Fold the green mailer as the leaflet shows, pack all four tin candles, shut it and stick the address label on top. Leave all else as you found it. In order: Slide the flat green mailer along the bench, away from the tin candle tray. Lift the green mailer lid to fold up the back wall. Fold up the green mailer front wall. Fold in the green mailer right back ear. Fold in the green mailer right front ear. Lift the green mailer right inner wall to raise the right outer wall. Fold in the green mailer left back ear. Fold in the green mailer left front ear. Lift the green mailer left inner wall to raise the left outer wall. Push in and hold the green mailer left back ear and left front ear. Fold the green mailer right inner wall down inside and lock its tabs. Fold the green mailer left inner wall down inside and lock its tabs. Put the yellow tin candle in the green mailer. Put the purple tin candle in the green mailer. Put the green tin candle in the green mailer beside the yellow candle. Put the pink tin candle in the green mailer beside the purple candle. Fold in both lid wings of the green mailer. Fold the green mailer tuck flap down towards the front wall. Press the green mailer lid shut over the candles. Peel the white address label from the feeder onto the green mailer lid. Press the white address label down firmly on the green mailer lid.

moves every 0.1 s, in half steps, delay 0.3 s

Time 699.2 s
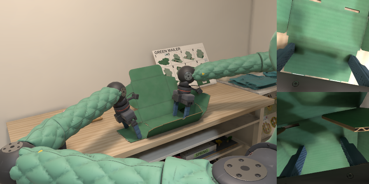C519 R543638549482598489551500414070e678570546 L486638517527595516550500414110e418593394

L498500507500502500470
L488482519502502499500
L472470546509500495500
L462470568518498490500e507512521
L472484582521496486500e511520530
L489496582521496488500e513524538
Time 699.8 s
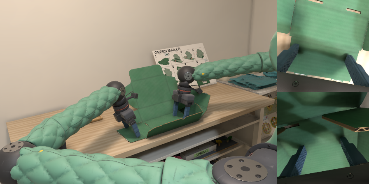C519 R543638549482598489551500414070e678570546 L485638518527595516550500413095e418593395

Re491514503 L517506568514498493500
L541508539
L536500494
L525498455
L522480441501498504500
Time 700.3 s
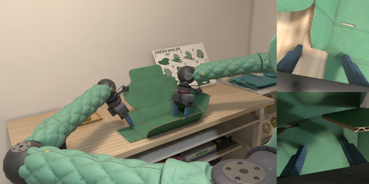C519 R543638549482598489551500414070e678570546 L481635538536588530552508415080e421596402

L536474441499498509500
L549474453498498513500
L558474467496498518500
L559478488492498524500
L559480505489498529500
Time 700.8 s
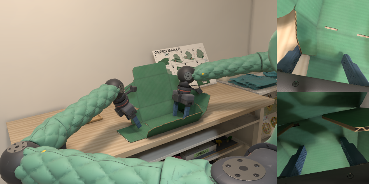C519 R543638549482598490551500414070e678570546 L489632529533589532553510416080e419594398

L554486521490498527500e539458586
L548490534491498522500e543462587
L539498544491498518500e544476582
L532508550492500513500e544488578
L520518550494500508500
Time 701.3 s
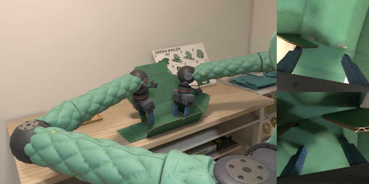C519 R543638549482598489551500414070e678570546 L502628527514595527552516416080e424583411

L512520547498500505500
L505514528
L501502508503500501460
L502480493502500499460
L504458486500500500460
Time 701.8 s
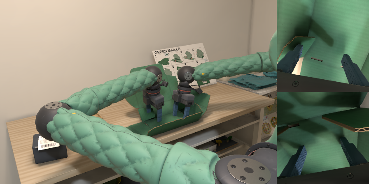C519 R543638549482598489551500414070e678570546 L511630540501598520551517416080e435579429

L502438476500500500460
L501430460500500500460
L499452437501500504461e482476466
L502488415500500506500e477486457
L505506399501500508500e471496449
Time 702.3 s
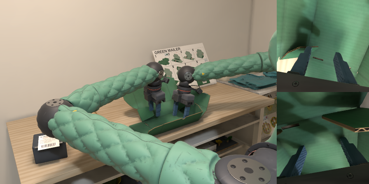C519 R543638549482598489551500414070e678570546 L512626540500598520551517416046e435576428

L503510389501498510500e469500443
L505510380501498510500e471500440
L505514386501500510500e474502443
L501536406499500509500e478514457
L495562438498500507500e484530474
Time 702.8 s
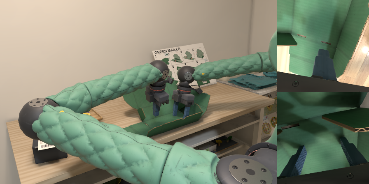C519 R543638549482598489551500414070e678570546 L513619516494597522550522416000e428571415

L491574475499500503500e490540489
L489566504
L476530521495500498500
L464494532490500495500
L463478539489500493500
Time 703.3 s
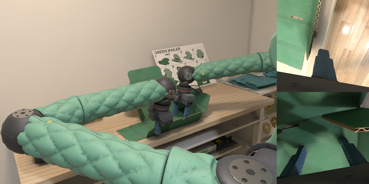C519 R543638549482598489551500414070e678570546 L512632496487597523549526417000e422575404

L472480542492500494500
L481482549
L494482555
L512480557504500501500e524492549
L527480554511500500500e522492545
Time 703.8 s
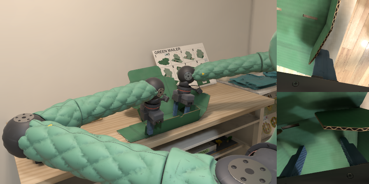C519 R543638549482598489551500414070e678570546 L504633505491598515550518415000e422577405

L540482543515500501500e521496541
L549486530520500502500
L554490515520500502500
L557498505519502500500
L557508495517502500500
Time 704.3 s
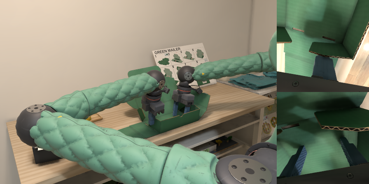C519 R543638549482598489551500414070e678570546 L507629518491598519550521416000e427575415

L551514488513500502500
L532508489509500501500
L511498494
L497480503
L493460509e502480499
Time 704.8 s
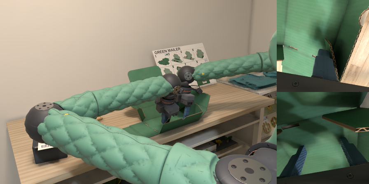C519 R543638549482598489551500414070e678570546 L522630520490593536549536421000e430576421

L481440511
L468436511499496498540
L453460504495474491540
L438486498492448484540
L424498495488428479531e486510477
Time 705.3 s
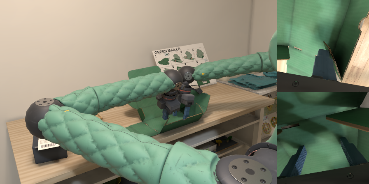C519 R543638549482598489551500414070e678570546 L522623521490592538549537421000e431572420

L417502493488420477500e485512476
L416506489487418475500e484518474
L418512484487418475500e481528469
L424522478487416475500e479532465
L433532471487416475500e481532464
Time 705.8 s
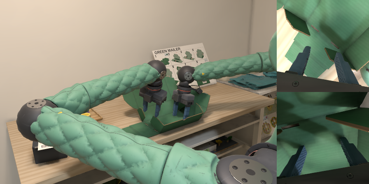C519 R543638549482598489551500414070e678570546 L505618522489596525585522452050e427572414

L442540467487420475500e479536459
L448544467490428476500e482536462
L464544477492448484500e485536469
L480542486495472493500e493532487
L494526494497488497500
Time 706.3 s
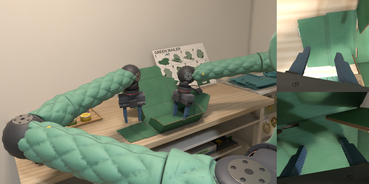C519 R543638549482598489551500414070e678570546 L487624517499600509598499518050e421579403

hold
hold
hold
hold
hold
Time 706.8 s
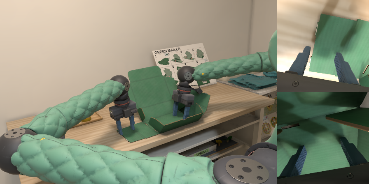C519 R543638549482598490551500414070e678569546 L479634512508600504586491551050e419584397

hold
L502496499
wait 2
L502498499
hold
L501506502
L501520502503500501500
L501524502
L500518500500500500500
